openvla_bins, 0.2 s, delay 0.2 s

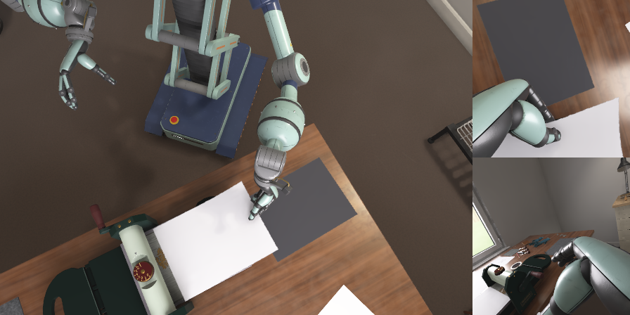R -379 -171 941, 49 80 34, -73 60 -34, 96, tips 15 -12 123, 21 106 124, 4 106 125, -13 107 122. L 52 168 1028, -50 81 30, -51 0 -86, 0, tips 15 -38 125, 17 -53 126, 6 -43 74, -10 -40 66. Camera 1908, 0 -31 -95

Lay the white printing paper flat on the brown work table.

128 128 128 128 128 128 255 128 128 128 128 128 128 128 128 128 128 128 128 128 128 128 128 128 128 1 128 128 127 128 128 128 128 128 128 128 128 128
